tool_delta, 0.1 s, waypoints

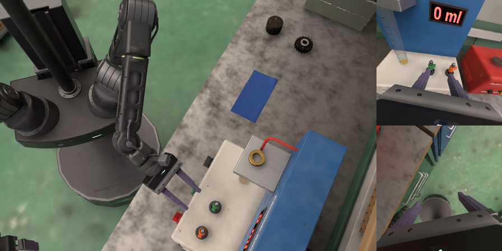R -502 1053 38, 0 100 0, -96 0 -27, 110. L 2 1031 191, 66 59 -47, -60 3 -80, 52. Camera 2120, 0 93 38, 100 0 0

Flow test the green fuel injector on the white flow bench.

R500500500 L498477532510520491500
